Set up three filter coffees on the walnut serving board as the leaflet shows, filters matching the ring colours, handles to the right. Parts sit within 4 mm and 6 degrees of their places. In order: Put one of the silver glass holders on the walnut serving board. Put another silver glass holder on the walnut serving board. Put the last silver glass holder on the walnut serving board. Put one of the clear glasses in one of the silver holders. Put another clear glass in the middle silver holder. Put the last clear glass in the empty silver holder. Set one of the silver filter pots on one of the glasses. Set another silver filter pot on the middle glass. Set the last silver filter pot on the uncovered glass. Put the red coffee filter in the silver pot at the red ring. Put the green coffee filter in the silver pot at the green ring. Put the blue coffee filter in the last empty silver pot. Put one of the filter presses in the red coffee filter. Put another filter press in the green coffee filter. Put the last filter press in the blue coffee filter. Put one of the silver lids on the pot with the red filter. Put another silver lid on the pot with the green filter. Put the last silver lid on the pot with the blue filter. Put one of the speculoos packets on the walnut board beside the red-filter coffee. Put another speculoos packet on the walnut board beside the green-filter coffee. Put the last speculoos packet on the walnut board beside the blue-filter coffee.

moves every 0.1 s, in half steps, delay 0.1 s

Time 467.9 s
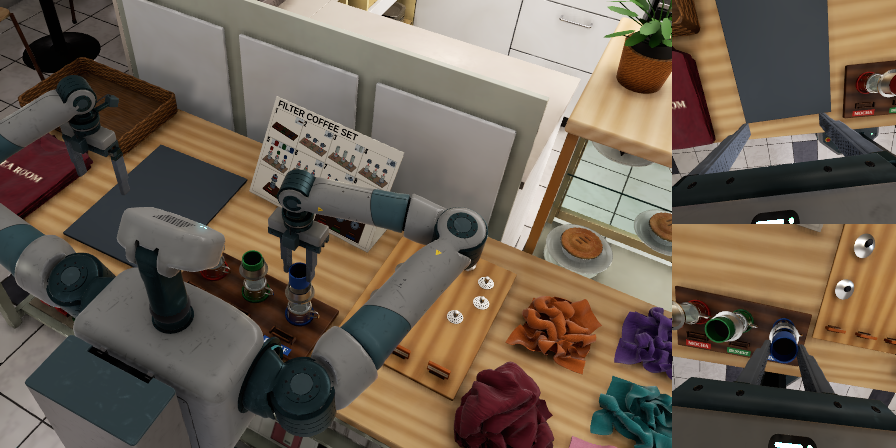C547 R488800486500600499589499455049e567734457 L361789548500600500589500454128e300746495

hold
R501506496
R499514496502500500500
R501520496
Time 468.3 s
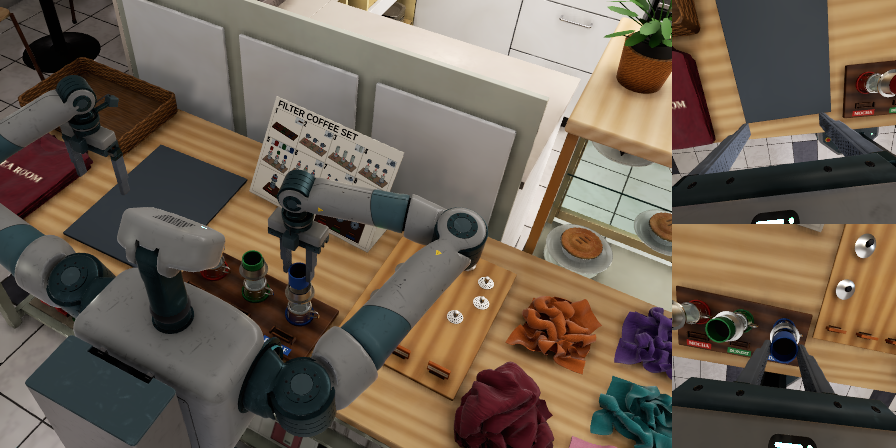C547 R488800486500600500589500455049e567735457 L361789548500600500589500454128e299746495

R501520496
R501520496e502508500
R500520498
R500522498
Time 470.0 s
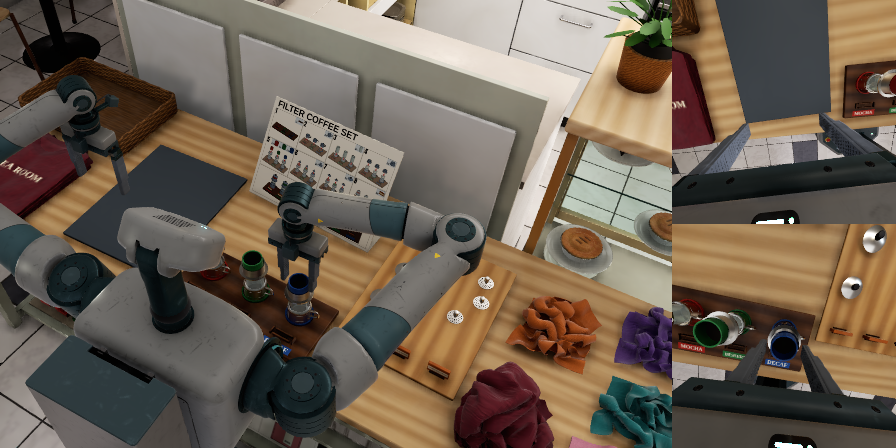C547 R488807486500600500589500455064e568738457 L361789548500600500589500454128e299746495

R578442498
R602468498500500500468
R618496499
R622512498e566520416
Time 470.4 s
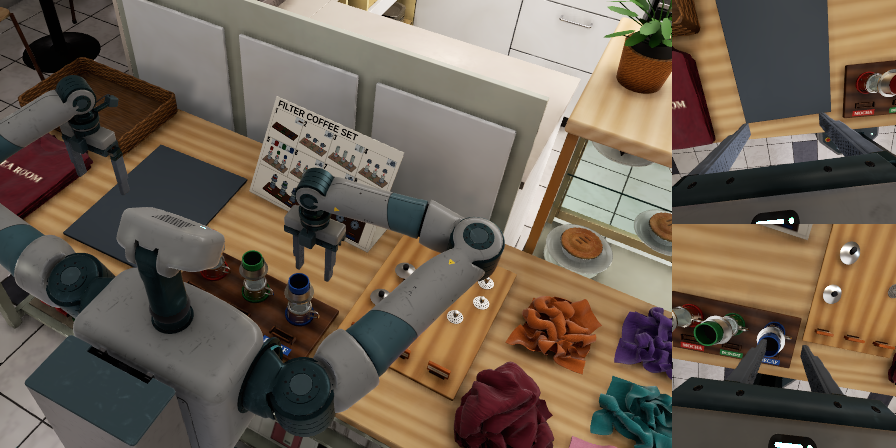C547 R499797486500600500589500455059e576734448 L361789548500600500589500454128e300746495

R620522497e560522417
R618528499e553526420
R618532499e546528423
R618536499
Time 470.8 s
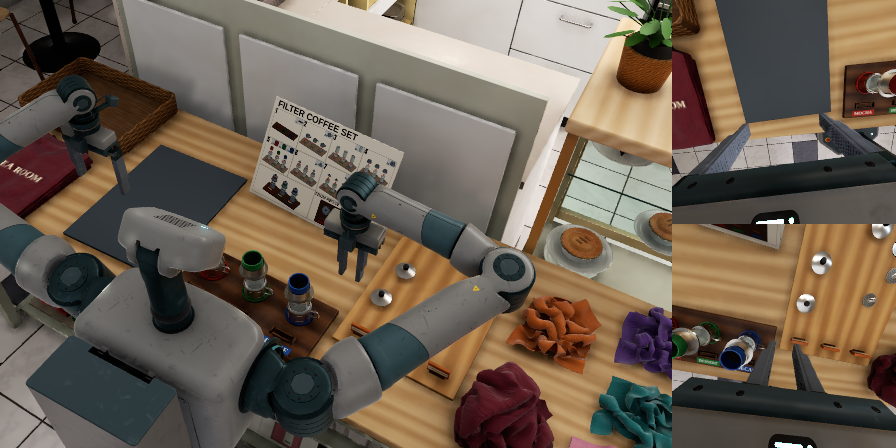C547 R521801486500600500589500455032e587738433 L361789548500600500589500454128e299746495

R618538499
R616540499
R614544498
R614544498
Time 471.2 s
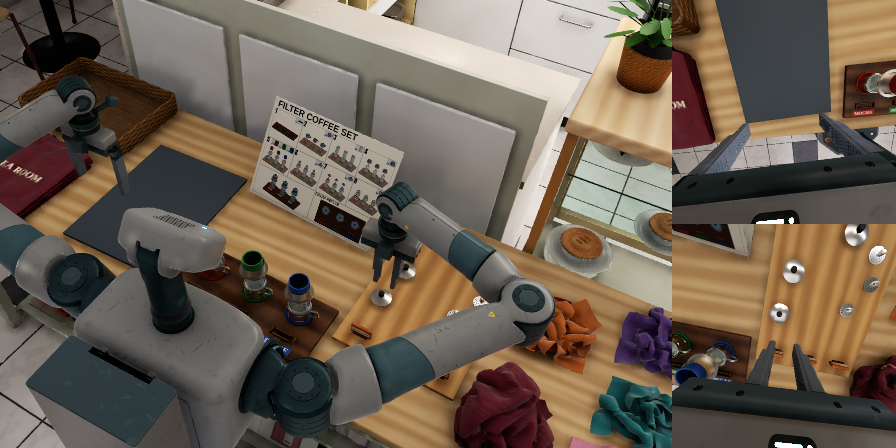C547 R542808487499600500589501455032e594744419 L361789548500600500589500454128e299746495

R612548498
R612548498500502498500
R610552497e513518462
R610554499
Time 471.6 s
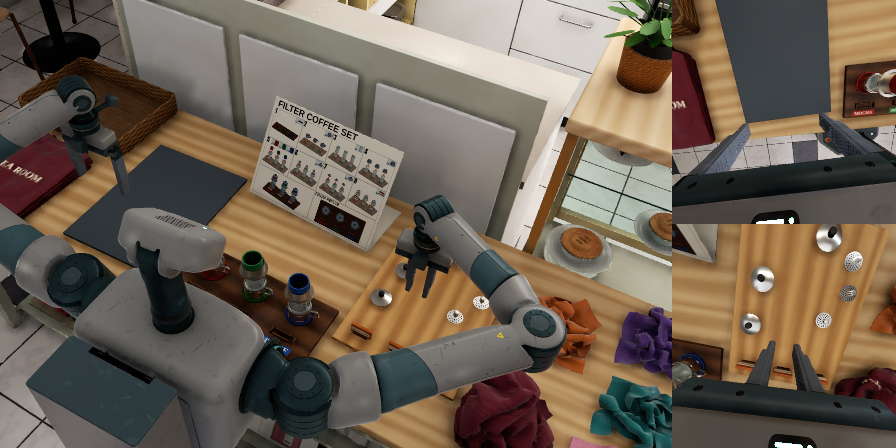C547 R562816487499600500589500455032e598749409 L361789548500600500589500454128e299746495

R606558499
R598558499
R578550498
R551540497
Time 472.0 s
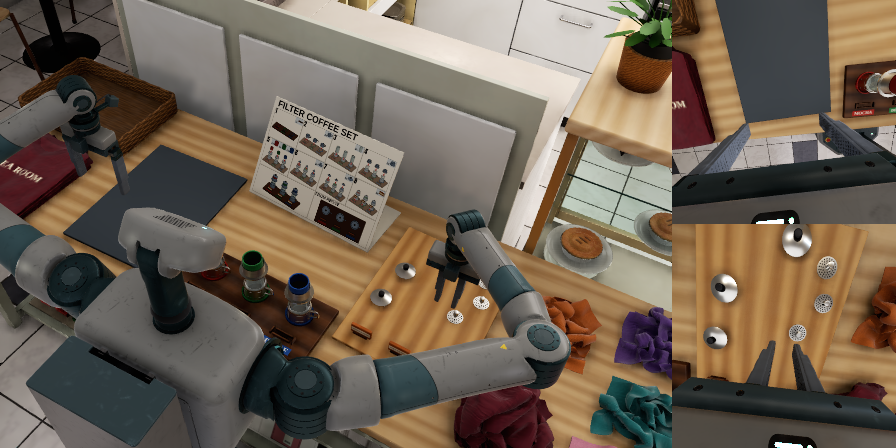C547 R581827487499600500589500454032e599753404 L361789548500600500589500454128e299746495

R525524498
hold
hold
hold
